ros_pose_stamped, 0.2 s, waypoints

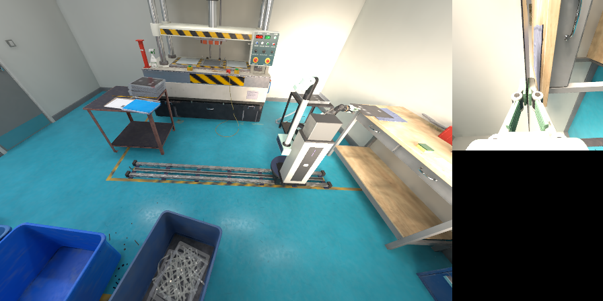R 298 -661 968, 4 -100 -2, 0 2 -100, 1. Base. Camera -1320 864 1744, 72 -2 -69, 2 -100 5
pose: {position: {x: 0.2984, y: -0.6612, z: 0.9676}, orientation: {x: -0.014, y: 0.715, z: -0.698, w: 0.012}}
gripper: {position: 0.0010}
base: {forward: 0.0000, left: 0.0000, turn_left: 0.000}

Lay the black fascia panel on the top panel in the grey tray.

pose: {position: {x: 0.3784, y: -0.6302, z: 0.9676}, orientation: {x: -0.017, y: 0.712, z: -0.702, w: 0.016}}
gripper: {position: 0.0000}
base: {forward: 0.0000, left: 0.0001, turn_left: 0.000}
